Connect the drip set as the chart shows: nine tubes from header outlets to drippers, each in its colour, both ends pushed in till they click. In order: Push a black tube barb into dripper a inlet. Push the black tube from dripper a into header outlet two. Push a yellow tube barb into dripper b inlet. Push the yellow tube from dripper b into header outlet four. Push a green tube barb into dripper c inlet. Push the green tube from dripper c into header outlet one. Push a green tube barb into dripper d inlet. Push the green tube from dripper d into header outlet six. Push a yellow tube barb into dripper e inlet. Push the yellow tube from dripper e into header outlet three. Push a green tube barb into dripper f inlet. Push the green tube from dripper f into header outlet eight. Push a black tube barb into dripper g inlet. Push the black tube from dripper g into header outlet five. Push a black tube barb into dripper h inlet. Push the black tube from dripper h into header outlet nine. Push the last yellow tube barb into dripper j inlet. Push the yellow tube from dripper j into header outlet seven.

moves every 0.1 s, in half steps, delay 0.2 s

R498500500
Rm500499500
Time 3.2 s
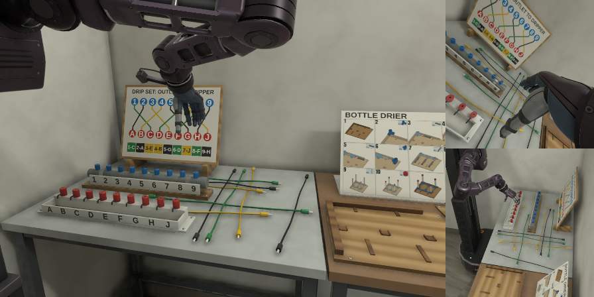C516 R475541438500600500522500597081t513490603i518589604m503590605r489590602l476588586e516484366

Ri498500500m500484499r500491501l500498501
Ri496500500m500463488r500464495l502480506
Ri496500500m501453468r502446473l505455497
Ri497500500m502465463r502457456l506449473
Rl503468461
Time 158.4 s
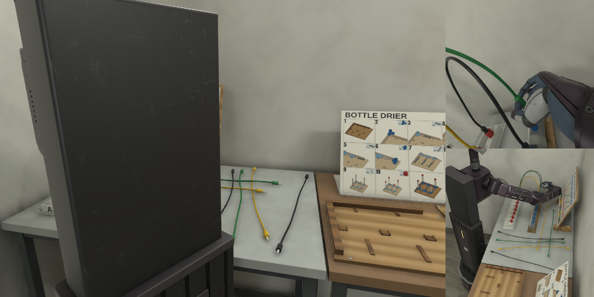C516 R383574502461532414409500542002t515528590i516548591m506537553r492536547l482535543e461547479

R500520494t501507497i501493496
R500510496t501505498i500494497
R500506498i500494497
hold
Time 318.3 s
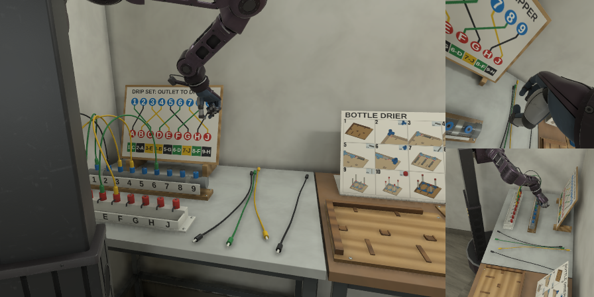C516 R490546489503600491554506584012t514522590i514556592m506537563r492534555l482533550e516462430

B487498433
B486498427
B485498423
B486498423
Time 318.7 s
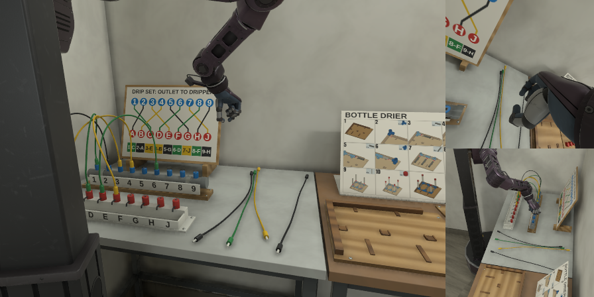C516 R511546464501600491569506572012t514522590i514556592m506537563r492534555l482533550e525462403

B486498424
B487498429
B488498438
B490499449
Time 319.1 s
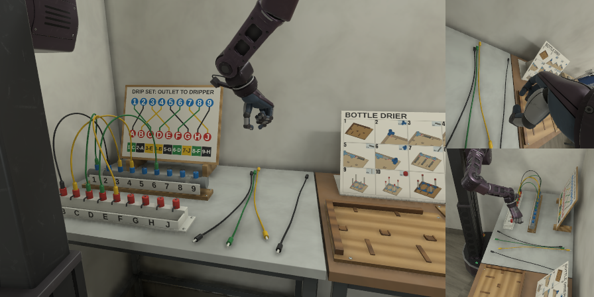C516 R527546437499600491582506557012t514522590i514556592m506537563r492534555l482533550e528462372

B492499460
B495499473
B498500488
hold
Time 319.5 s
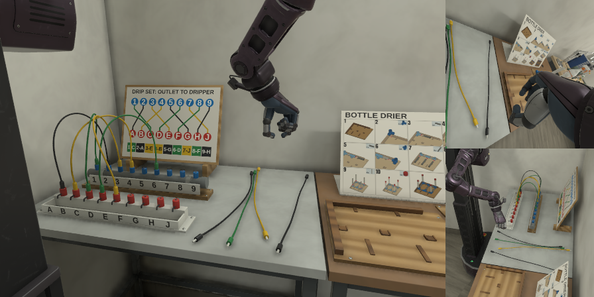C516 R535546414498600491589506544012t514522590i514556592m506537563r492534555l482533550e527462353

hold
hold
hold
hold
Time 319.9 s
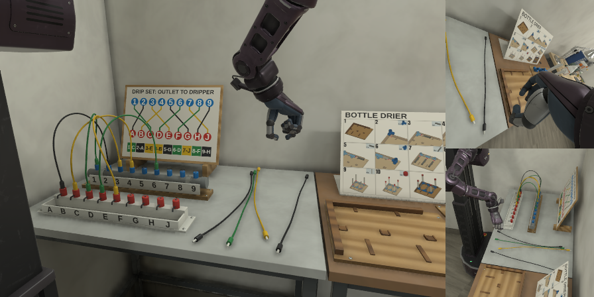C516 R535546415498600491590506544012t514522590i514556592m506537563r492534555l482533550e527462353

R476526495496514500500
R453554491492530502500
R443568491490538505500
R443568491490538505500
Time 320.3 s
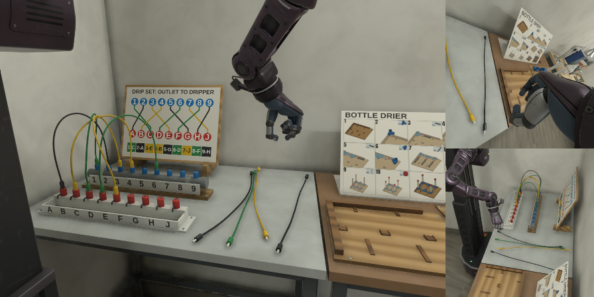C516 R530551413496599489593508535012t514522590i514556592m506537563r492534555l482533550e528466358

R443568489490538503500
R443566485490538503500
R443566487490536505500
R443566487490536505500e484548561
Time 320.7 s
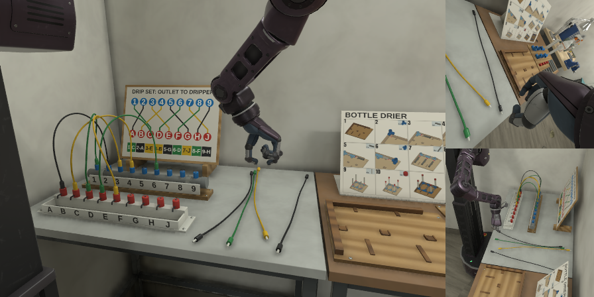C516 R519566411489598485599512507012t514522590i514556592m506537563r492534555l482533550e527477371

R445568487490538503500e480546563
R447566489490536503500e476544564
R453564491486532503500e472542564
R465560490480526501500e466538568
